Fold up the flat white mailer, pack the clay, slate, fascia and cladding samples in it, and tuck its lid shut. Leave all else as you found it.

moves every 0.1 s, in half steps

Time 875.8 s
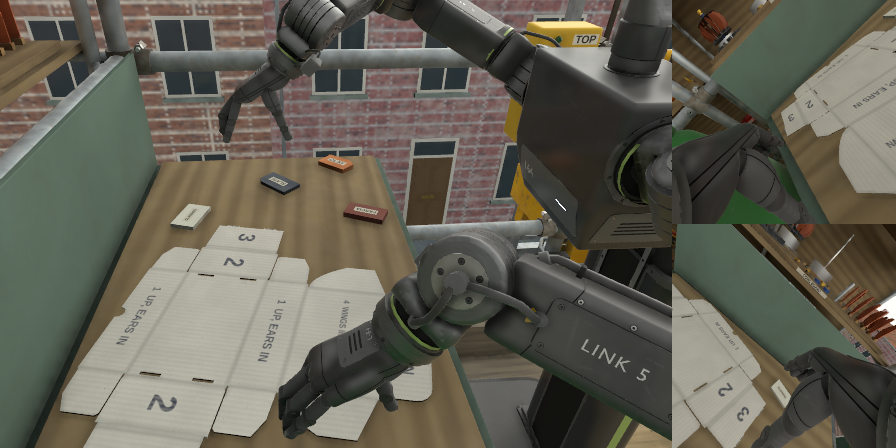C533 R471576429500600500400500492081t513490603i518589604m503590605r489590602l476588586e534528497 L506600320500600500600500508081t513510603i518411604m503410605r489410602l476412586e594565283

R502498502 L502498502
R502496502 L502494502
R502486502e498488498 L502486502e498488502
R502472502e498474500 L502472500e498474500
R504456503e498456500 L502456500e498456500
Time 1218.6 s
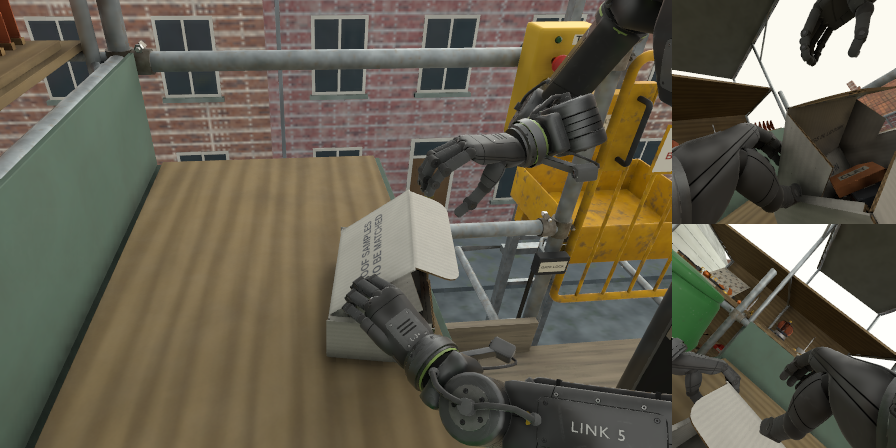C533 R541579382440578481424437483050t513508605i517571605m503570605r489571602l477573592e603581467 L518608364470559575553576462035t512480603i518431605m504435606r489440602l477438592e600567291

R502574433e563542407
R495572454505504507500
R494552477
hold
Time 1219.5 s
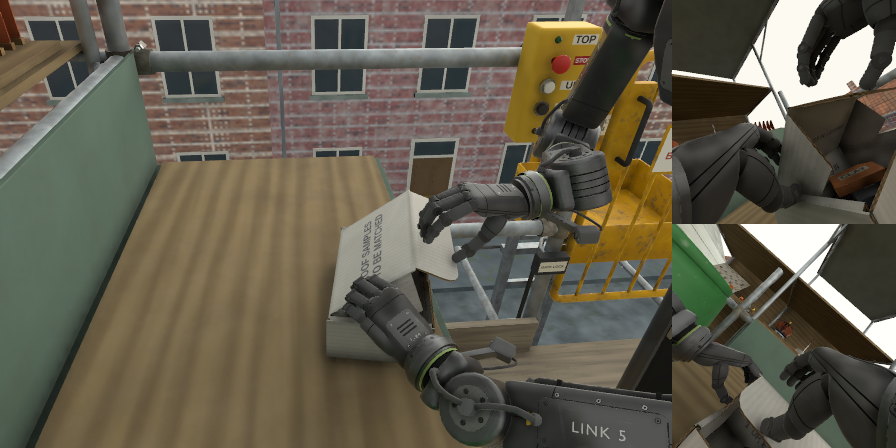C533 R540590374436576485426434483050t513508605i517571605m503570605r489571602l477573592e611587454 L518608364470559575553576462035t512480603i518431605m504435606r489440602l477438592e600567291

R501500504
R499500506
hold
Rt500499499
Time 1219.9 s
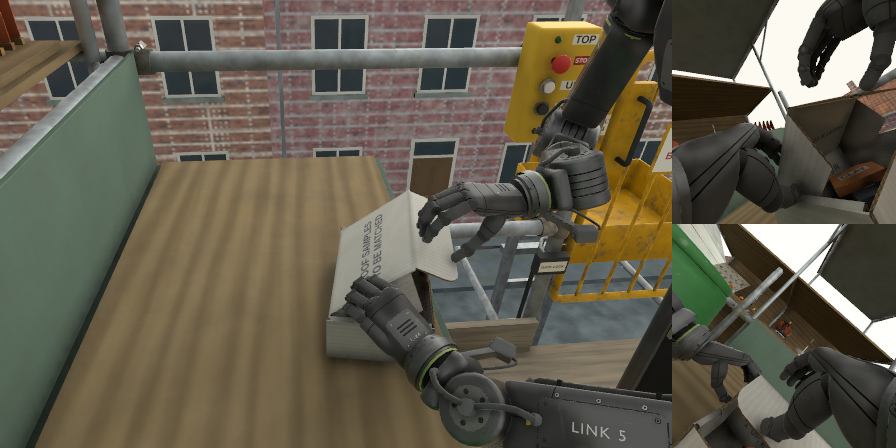C533 R540590374436576485426435483050t513508605i517571605m503570605r489571602l477573592e611587455 L518608364470559575553576462035t512480603i518431605m504435606r489440602l477438592e600567291

hold
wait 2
R484498502504502487500
R470498503506502475500t500500501
R464506501506500473500
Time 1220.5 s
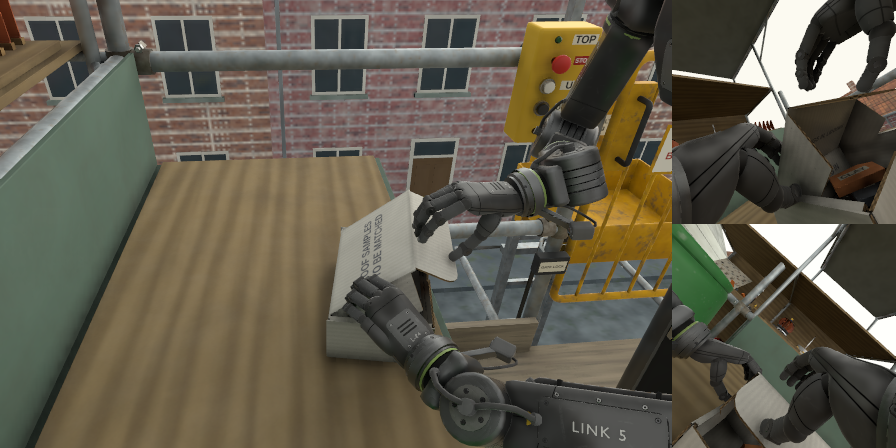C533 R538590375440579487423439483051t513507604i517571605m503570605r489571602l477573592e609587453 L518608364470559575553576462035t512481603i518431605m504435606r489440602l477438592e600567291

R468518501503500481500t500501501
R474530502
R477538506500500500500t499502500
R475540506499500506500
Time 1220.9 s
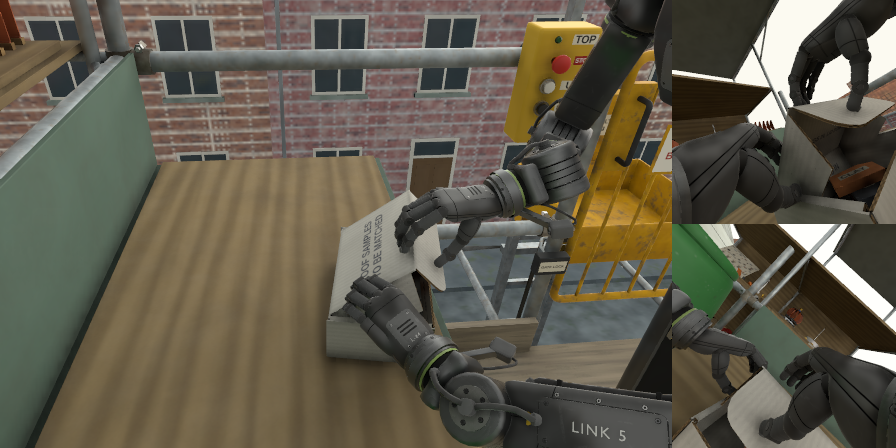C533 R533594375447584488418446482051t513507605i517571605m503570605r489571602l477573592e606587452 L518608364470559575553576462035t512480603i518431605m504435606r489440602l477438592e600567291

R475540506498500510500t500503500e494496511
R484538504498500512500t499502500e502498510
R498538502496498515500
R507536503496500517500t499502500 Lt500505501m500499499r500495500l500495500
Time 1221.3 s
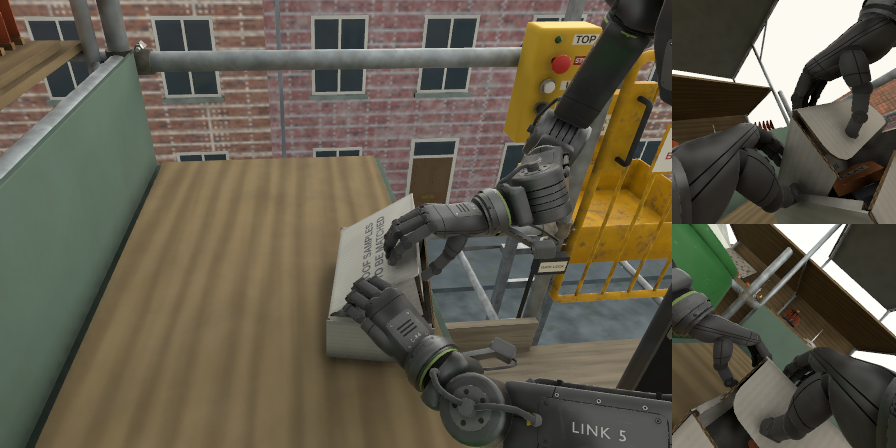C533 R530600375442580487421441483050t513508605i517571605m503570605r489571602l477573592e607586453 L518608364470559575553576462033t512480603i518433605m504436606r489440602l477438592e600567291

R510532502496500517500 Lm500499500
R507528503499500506500
R504524501501500494500i500499500 Lt501507501i500502500
R500518500505500479500 Lt501509501
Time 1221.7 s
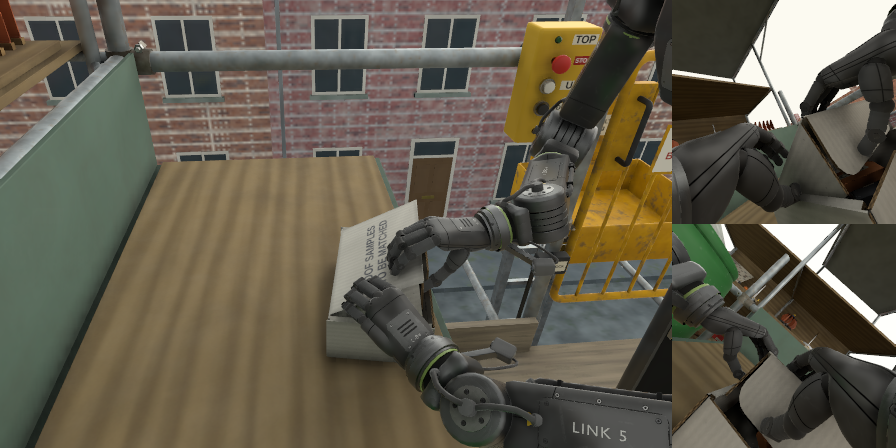C533 R531605375438578486424437483050t513509605i517572605m503571605r489571602l477573592e609587454 L518608364470559575553576462033t512480603i518434605m504435606r489435602l477433592e600567291

R500512500505500479500i500498500 Lt501510501
Lt501511501
Rt499501499i500498500m500500501 Lt501512501
Rt499506499i500497500m500499500r500495500l500495500 Lt501513502
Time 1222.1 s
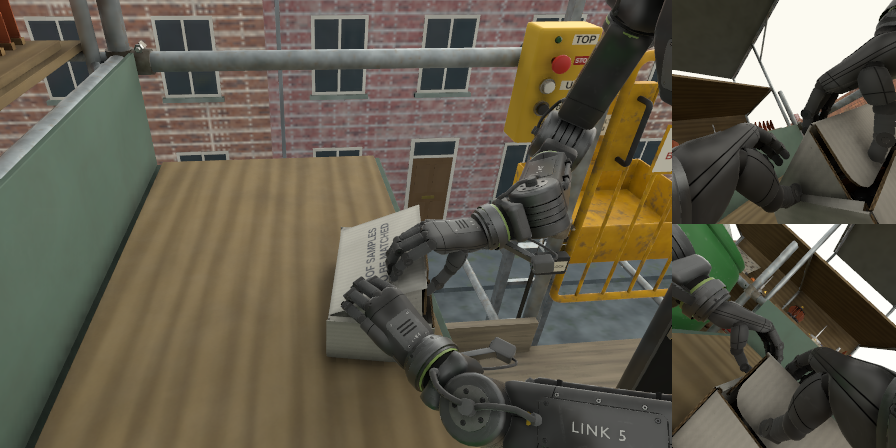C533 R532606375445583488419444482054t513506605i517573605m503571605r489571602l477573592e608587453 L518608364470559575553576462033t512481603i518435605m504435606r489435602l477433592e600567291

Rt499510500i500495500m500498500 Lt501514501
R500500502500500500500 L500500502t501515501
Rt499509500r500499500 Lt501516501
Rt499507500m500497500r500499500 Lt501516501
